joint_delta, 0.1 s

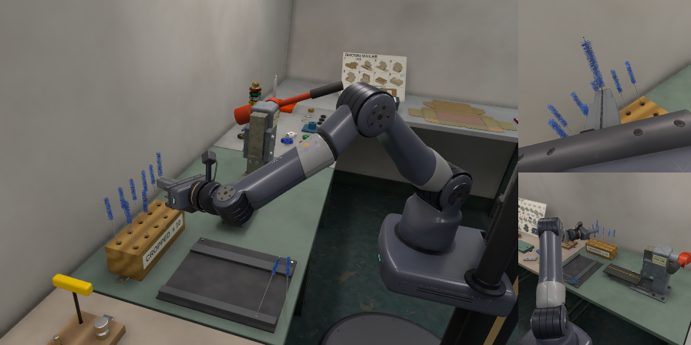R joints -36 58 60 -97 59 122, 726 256 211, 91 -38 -16, -40 -91 -8, 1. Torso joints 462. Base. Camera 330 963 660, 20 -87 -46, -96 -26 6

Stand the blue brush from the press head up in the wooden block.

R514524498402489529499 B500500500
